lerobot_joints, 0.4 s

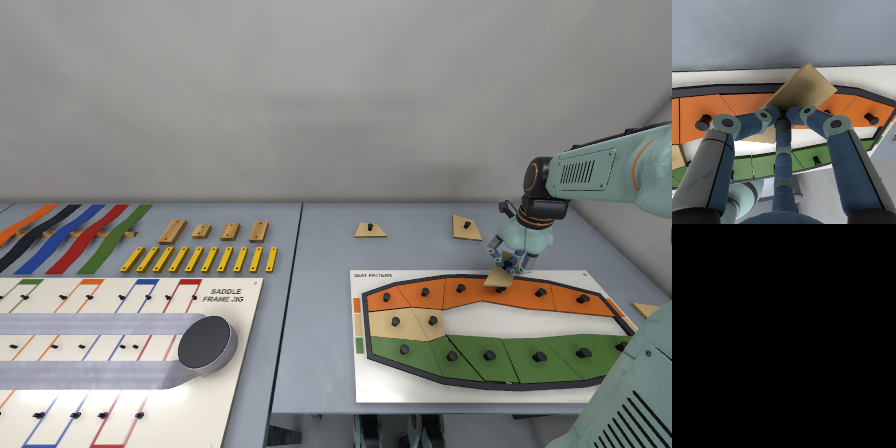R joints 25 9 104 -7 55 99, 387 -223 87, -6 -17 -98, -49 -86 18, 9, tips 0 -14 146, 10 6 146, -11 6 146. Torso joints 131. Base. Head 0 46. Camera 67 210 562, 70 0 -72, 0 -100 0
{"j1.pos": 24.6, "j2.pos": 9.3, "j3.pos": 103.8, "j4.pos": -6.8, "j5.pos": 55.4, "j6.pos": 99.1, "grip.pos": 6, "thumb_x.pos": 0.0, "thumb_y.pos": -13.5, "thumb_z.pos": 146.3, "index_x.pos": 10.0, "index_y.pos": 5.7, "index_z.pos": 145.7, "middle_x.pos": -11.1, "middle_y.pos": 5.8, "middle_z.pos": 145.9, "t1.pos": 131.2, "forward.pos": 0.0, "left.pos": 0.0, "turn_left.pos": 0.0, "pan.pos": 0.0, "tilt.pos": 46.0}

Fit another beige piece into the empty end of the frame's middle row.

{"j1.pos": 39.7, "j2.pos": 12.9, "j3.pos": 100.6, "j4.pos": -3.9, "j5.pos": 58.5, "j6.pos": 110.9, "grip.pos": 0, "thumb_x.pos": 0.0, "thumb_y.pos": -3.6, "thumb_z.pos": 141.2, "index_x.pos": -1.0, "index_y.pos": -1.9, "index_z.pos": 138.9, "middle_x.pos": 0.1, "middle_y.pos": -1.6, "middle_z.pos": 139.6, "t1.pos": 131.2, "forward.pos": 0.1, "left.pos": -0.2, "turn_left.pos": 0.0, "pan.pos": 0.0, "tilt.pos": 46.0}
